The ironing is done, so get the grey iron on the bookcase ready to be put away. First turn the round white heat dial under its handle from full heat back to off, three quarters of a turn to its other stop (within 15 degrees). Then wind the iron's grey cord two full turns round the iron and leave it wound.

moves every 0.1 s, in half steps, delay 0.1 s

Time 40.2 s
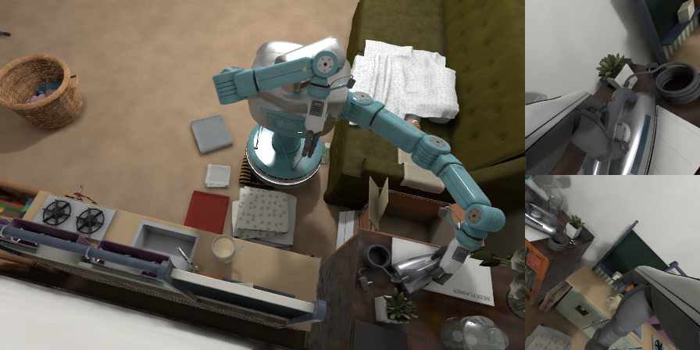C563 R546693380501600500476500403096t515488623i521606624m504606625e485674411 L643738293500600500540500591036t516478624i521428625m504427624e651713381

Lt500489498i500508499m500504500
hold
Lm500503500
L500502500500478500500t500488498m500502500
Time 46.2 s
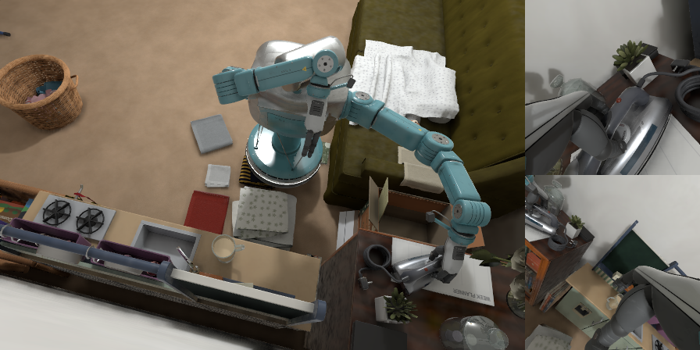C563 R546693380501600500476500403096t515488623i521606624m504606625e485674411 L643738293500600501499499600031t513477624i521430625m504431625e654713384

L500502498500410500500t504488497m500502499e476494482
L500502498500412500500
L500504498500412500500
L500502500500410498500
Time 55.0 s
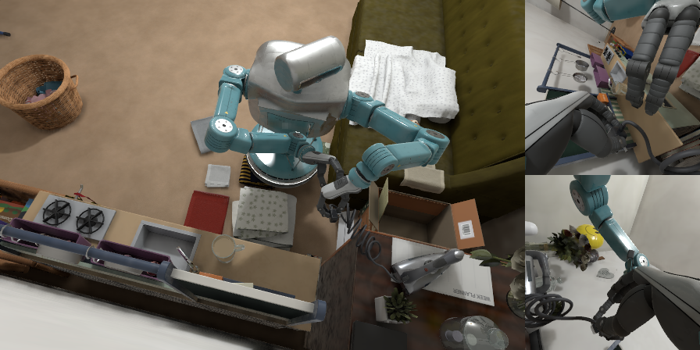C563 R567721353519517403548413494041t515519625i521574625m504574625e476710393 L563719331509590458600491503016t515471624i521440625m504440625e641699378

hold
hold
R492508472490508516500t500503500i500499500m500499500
R489516446482516528500t500506500i500495500m500496500e500512498
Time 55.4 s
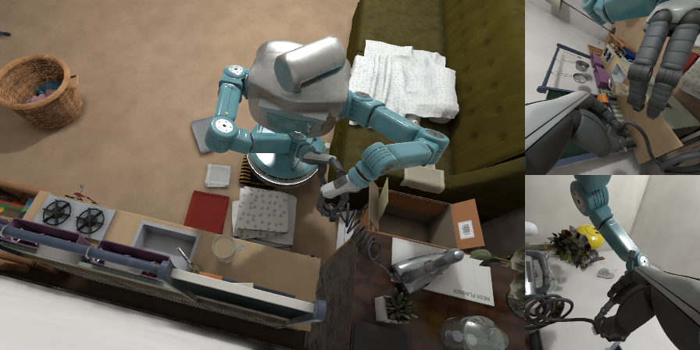C563 R567721352518517403549413494041t515519625i521574625m504574625e476711393 L562718331509590458600491503016t515471624i521440625m504440625e641699378

R493516436484514524500e502520496
R497510442492508514500i500495500m500496500e500524496
R500504466t500504499i500498500m500499500e496516498
R500500488t500508498i500495499m500498500 Lt501473490m500511495
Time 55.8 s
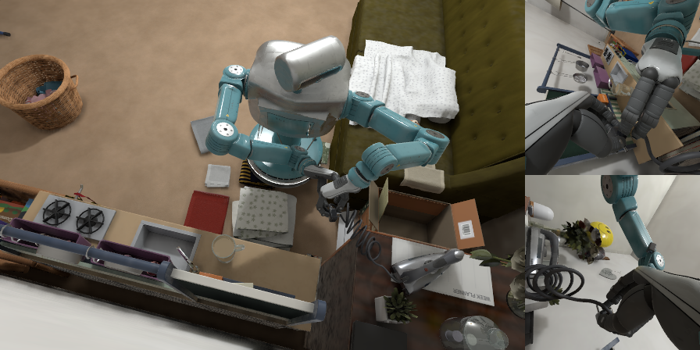C563 R565723339508509401561421497030t515525625i521569625m504570625e476714392 L562719331509590458600491503016t515471624i521440625m504440625e641699378

R500500500t500501500i500499500m500500501
Rt500498500i500501500m500499500
Rt500496501m500499500
hold
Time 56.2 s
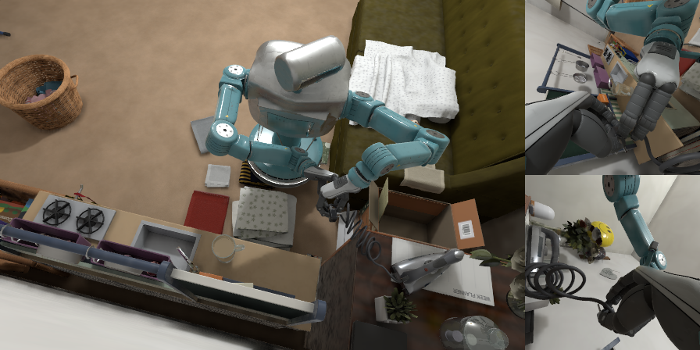C563 R565723339508509401561421497027t515527624i521568625m504569625e476715392 L562718331509590458600491503016t514471624i521440625m504440625e641699378

Rt500504500i500496500m500495500
hold
Rt500505500i500496500m500495500
Rt500504500i500495500m500495500
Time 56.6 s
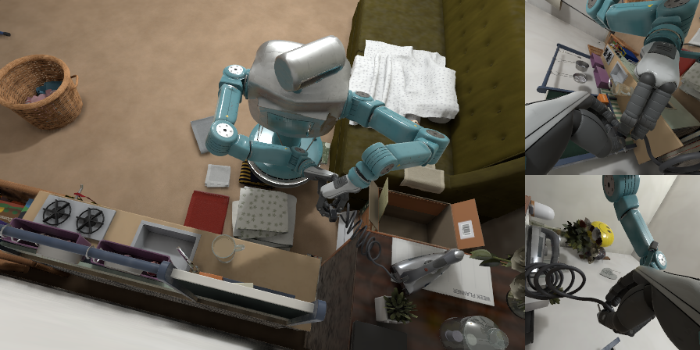C563 R565723339508509401561421497020t515529624i521565625m504565625e476715392 L562718331509590458600491503016t514471624i521440625m504440625e641699378

Rm500495500
Rt500504500i500495500m500495500
Rt500504500i500495500m500495500
Rt500504500i500495500m500495500
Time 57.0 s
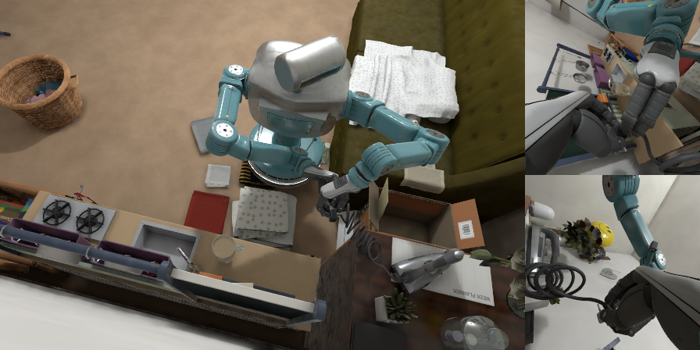C563 R565723339508509401561421497011t516534624i521560625m504559626e476715392 L562718331509590458600491503016t514471624i521440625m504440625e641699378

Rt499504500i500495500m500500499
Rt499504500i500495500m500501499
Rt500505500i500494500
Rt500506500i500493499
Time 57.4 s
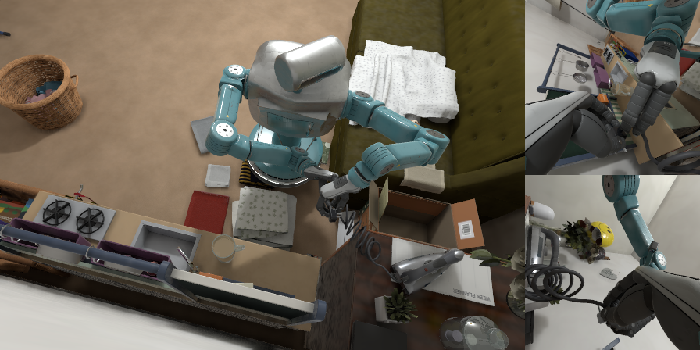C563 R565723339508509401561421498006t516536625i521555626m504559625e476715392 L562718331509590458600491503016t514471624i521440625m504440625e641699378

Rt499508499i500492498
Rt500510497i499492497m500498499
Rt501520492i498485494m500494498
Rt502530487i497479491m500491497
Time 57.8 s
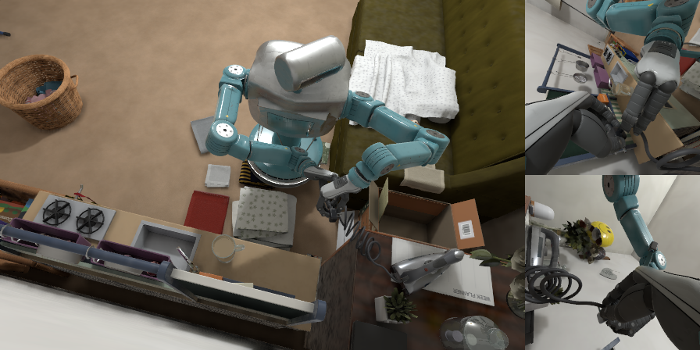C563 R565723339508509401561421497005t516537626i522554627m504558625e476715392 L562718331509590458600491503016t514471624i521440625m504440625e641699378

Rt503532486i497477490m500492497
hold
Ri496477490m501493497
L500498502
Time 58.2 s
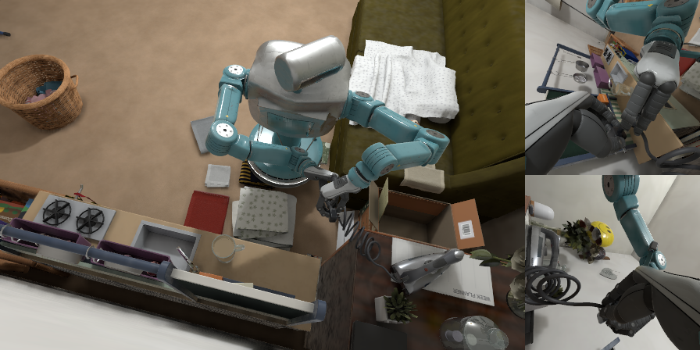C563 R565723339508509401561421498003t517536626i523553626m504555624e476715392 L562719331509590458600491503016t514471624i521440625m504440625e641699378

Rt502534485
Rm500493496 Lt503474491i500514495m501510496
L500500502500500500500t501487497i500507498m500505498
Lt500501500i499500500m499500500
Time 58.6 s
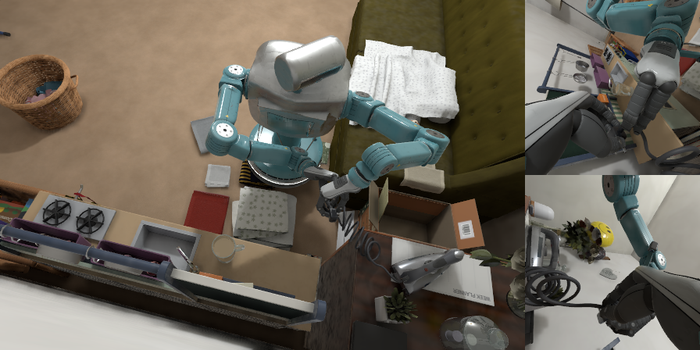C563 R565723339508509401561421498003t516536626i522552626m505555624e476715392 L562718331509590458600491503016t514471624i521440625m504440625e641699378

Li499499500m500499500
Lt500501500i500498500m500498500
Lt500501500i500498500m500498500
Lt500502499i500498499m500498499
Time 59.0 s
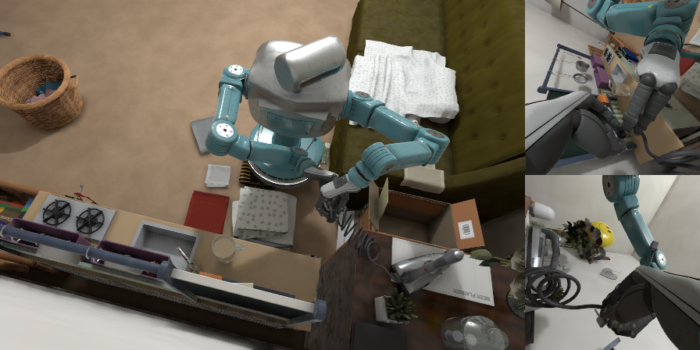C563 R565724339508509401561421497003t516536626i522552626m504555625e476715392 L562718331509590458600491502023t514474625i520437625m503437626e641699378

Lt501507499i500491500m501491499
Lt502513499i501483500m501485499
Lt501513500i501479499m501485499
Lt501507500i501486499m501485498
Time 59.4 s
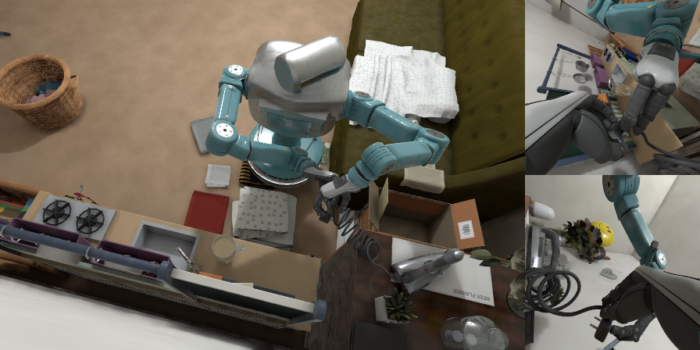C563 R565723339508509401561421497003t516536626i522552626m504555624e476715392 L562718331509590458600491502045t515484624i521423625m504423625e641699378

Rm500493497 Li500498501m501490499
Li500504501m500499501
Lm499505502
Li500502500
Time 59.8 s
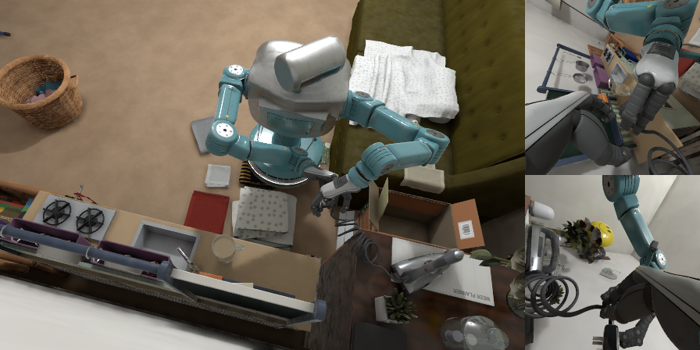C563 R565723339508509401561421497002t516536626i522552626m504554624e476715392 L562719331509590458600491503058t515488624i521417625m505414625e641699378

L498480508
Ri497478490 L492452518
L508440514500486506500
L538450500502462514500
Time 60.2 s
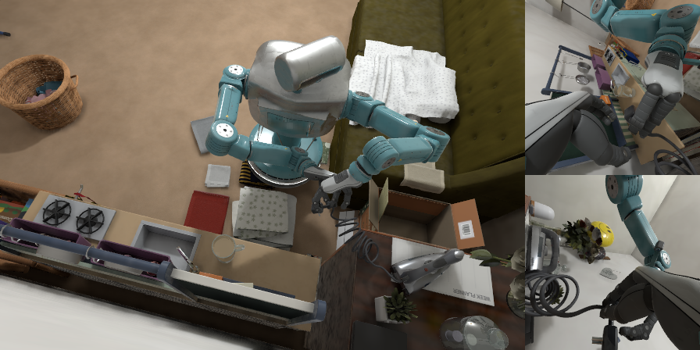C563 R565723339508509401561421497002t516536626i522552626m504553624e476715392 L562712333509590458600492503055t515488624i521418625m504418626e640697379

L568470481504442522500e544504529
L582490469506434524500e554520531
L588504461506432526500e550520531
L590508461504430526500e548520533
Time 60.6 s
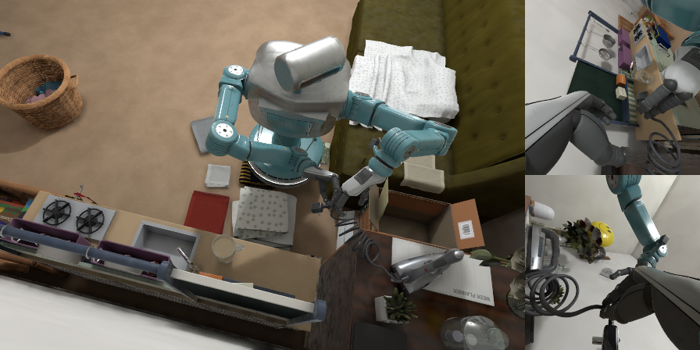C563 R565723339508509401561421497002t516536626i522552626m504553624e476715392 L576707329511593465589506544055t515488624i521418625m504418626e647696384

L588508461504430526500e540520528
L588508459506430526500e530520520
L593512451508432522500
L599520439510432520500
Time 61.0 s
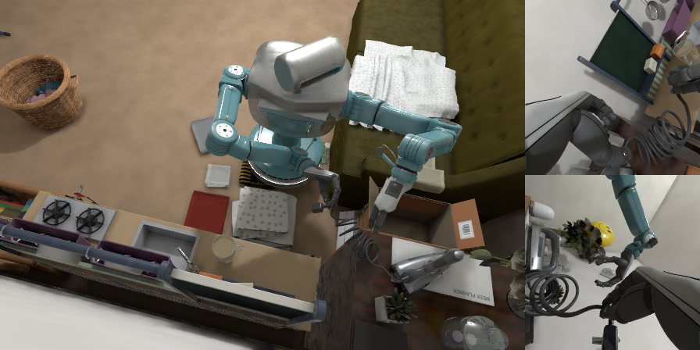C563 R565723339508509401561421497002t516536626i522552626m504553624e476715392 L596709321508596474553518583055t515488624i521418625m504418626e656701391

L601528427512432518500
L601532421516436514500
L599534417516438512500
L601536415516438512500e462500464
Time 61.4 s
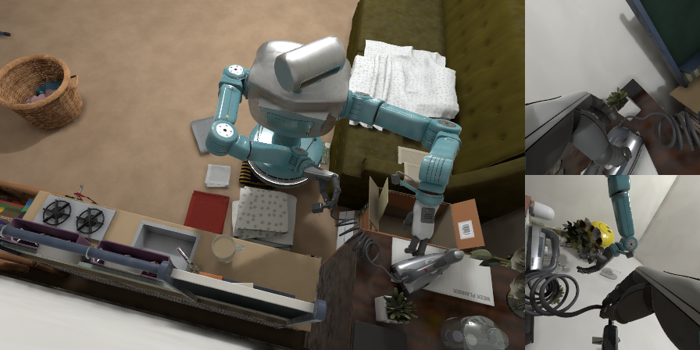C563 R565723339508509401561421497002t516536626i522552626m504553624e476715392 L617715306505599488506512599055t515488624i521418625m504418626e656702390

L597540425516444512500
L591548441512452510500
L574552467508468506500
L552552491502486502500
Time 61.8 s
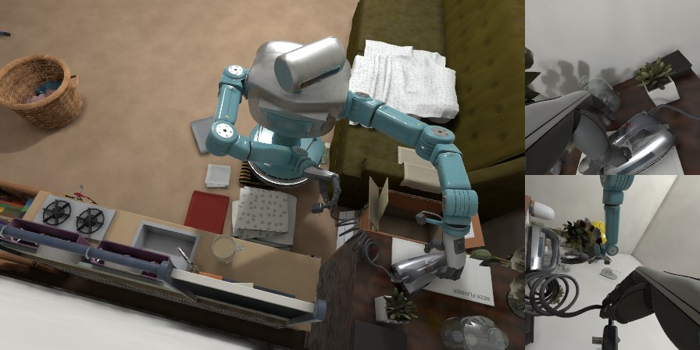C563 R565723339508509401561421497002t516536626i522552626m504553624e476715392 L638724293498600499467501594055t515488624i521418625m504418626e648702383

L528538502500496500500
L510516504
hold
hold
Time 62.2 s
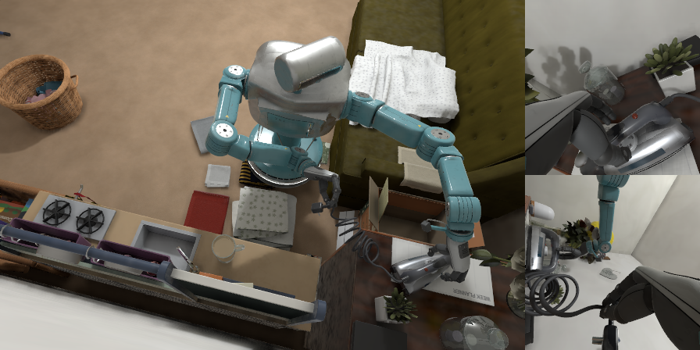C563 R565723339508509401561421497002t516536626i522552626m504553624e476715392 L643731293498600499463500593055t515488624i521418625m504418626e651705384

hold
Lt500499501i500501500m500502500
Lt500495501i500505500m500505500
Lm500505500
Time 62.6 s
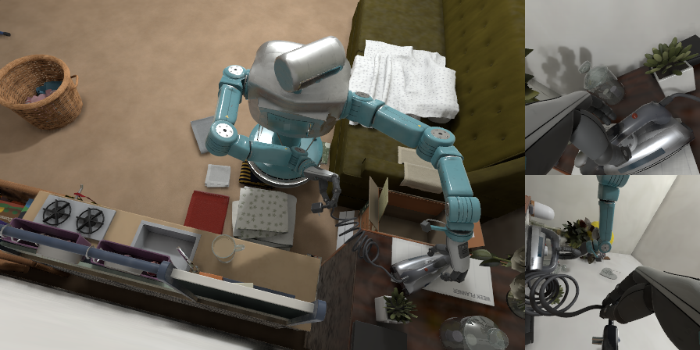C563 R565723339508509401561421497002t516536626i522552626m504553624e476715392 L643731293498600499463500593054t515488624i521419625m504419626e651705384

L500500500t500496500i500505500m500506500
Lt500496500i500505500m500506500
Lt500496500i500505500m500506500
Lt500496500i500505500m500506500
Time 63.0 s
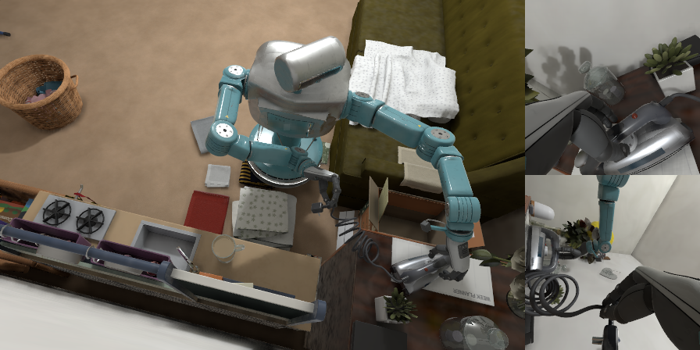C563 R565723339508509401561421497002t516536626i522552626m504553624e476715392 L643731293498600499463500593041t516482625i521426625m504427626e651705384

Lt500495500i500505500m500506500
Lt500495500i500505500m500506500
Lt499495500i500505500m500506500
Lt499495500i500505500m500506500
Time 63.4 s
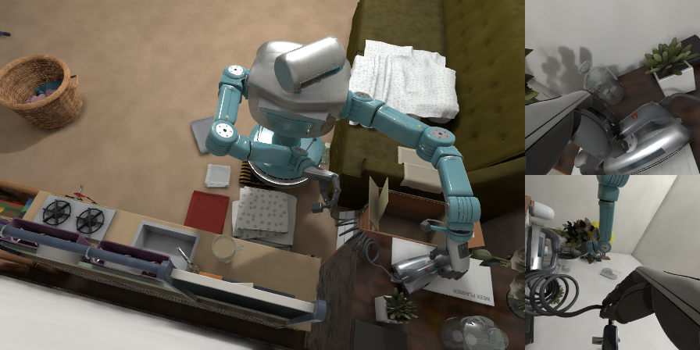C563 R565723339508509401561421497002t516536626i522552626m504553624e476715392 L643731293498600499463500593029t516477625i521432625m504434626e651705384

Lt500499499i500505500m500501499
Li500503500
Lt501489498i500505499m500505498
Lt501478495i499510496m500509497
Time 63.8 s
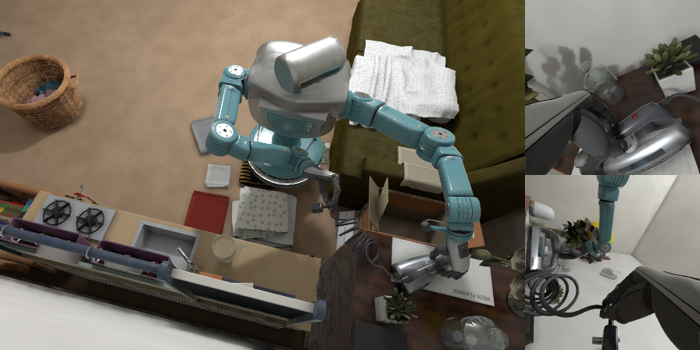C563 R565723339508509401561421497002t516536626i522552626m504553624e476715392 L643731293498600499463500593027t515477624i521435626m504435625e651705384

Lt502470490i499517493m501512496
hold
hold
hold
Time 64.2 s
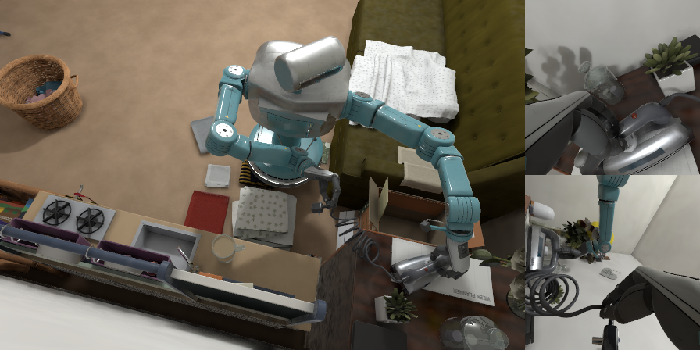C563 R565723339508509401561421497002t516536626i522552626m504553624e476715392 L643731293498600499463500593023t515474624i521436625m504436626e651705384

R478498506516500488500
R450498513540498472500e444500511
R426496519558498459500e418498519
R414496521569500453500e406500529 L500500500
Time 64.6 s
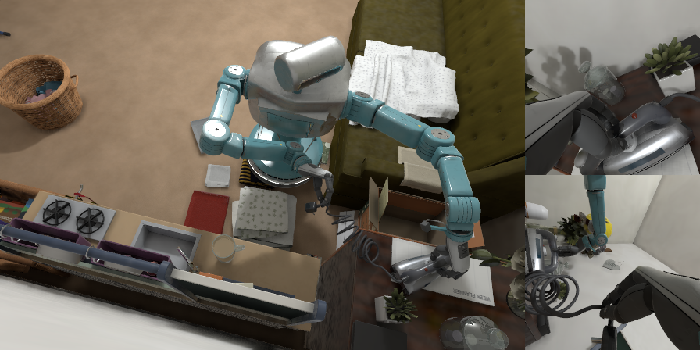C563 R558724341511527404551416482002t516536626i522552626m504553624e470715393 L643731293498600499463500593023t515474624i521436625m504436626e651705384

R394500523575506457500e391492543
R372500526576512463500e383480561
R342506532574522479500e381464583 L498500502
R314510536574532497500e387452603 L494500506
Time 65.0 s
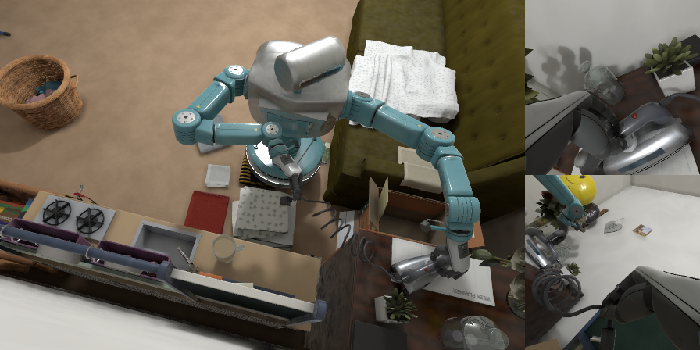C563 R534726347520569430524428435002t516536626i522552626m504553624e448713402 L643731293498600499463500593023t515474624i521436625m504436626e651705384

R299510542570540507500e397458613 L492500508
R293512546564542509500e417476611 L492500510
R293512554550548507500e423496615 L492500510
R293510566530554502500e431512625 L492500510
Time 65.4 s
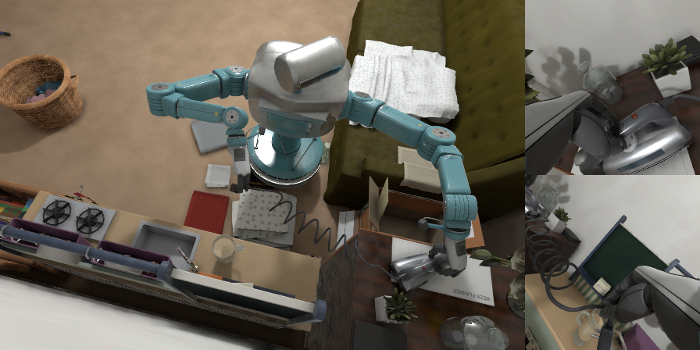C563 R490729356502594467502467406002t516536626i522552626m504554624e425706424 L641731294498600499464500593023t515474624i521436625m505435626e652705384

R295508576516558500500e440526633 L492500510
R297508580510558500500e454538633 L494500508500500502500
R299506582506560500500e470544630 L494500508t505472491m500513495
R301504588502560502500 L492500510
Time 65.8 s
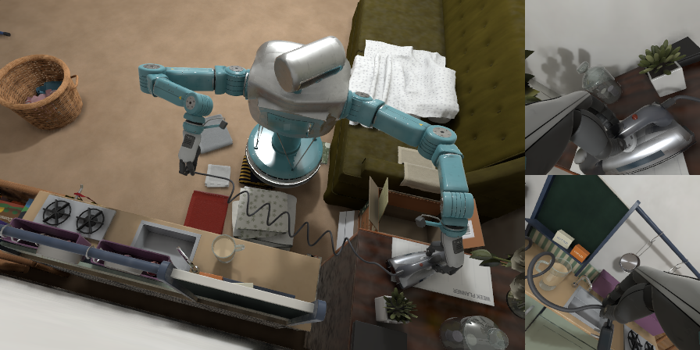C563 R446731372492597479462477410002t516536626i522552626m504554624e412711452 L640731296497600499464500593023t514474624i521436625m505435626e653705386

R307500600500560504500 L492500510
R315496614498560506500 L492500510
R326492628496558510500 L494500508
R336490640494556514500e525546602 L492500508
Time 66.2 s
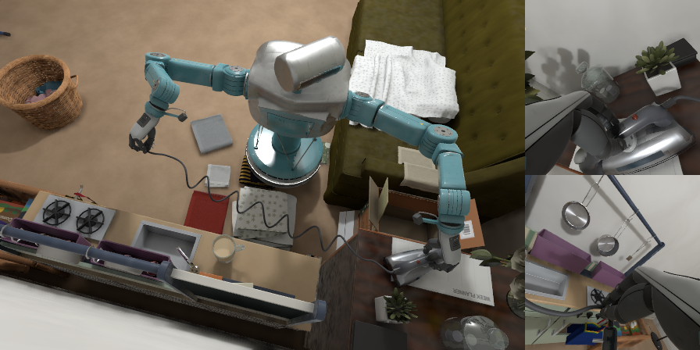C563 R405731394482597483428475435002t516536626i522552626m504554624e411722478 L638731298497600499464500593024t514474624i521436625m504435626e654706387

R350488656494552516500e535550598 L492500508
R366486668494550518500e543548593 L492500510
R378484677496548520500e549544587 L494498510
R382484679496548522500e547536569 L494500510
